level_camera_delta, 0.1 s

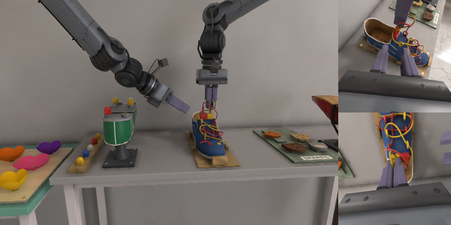R 140 164 758, -1 100 0, -99 -1 -10, 6. L 41 163 727, 77 57 29, 35 0 -94, 30. Base. Camera 311, 0 24 97, 100 2 0

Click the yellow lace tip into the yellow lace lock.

R502508496499500500494 L500500499 B500500500
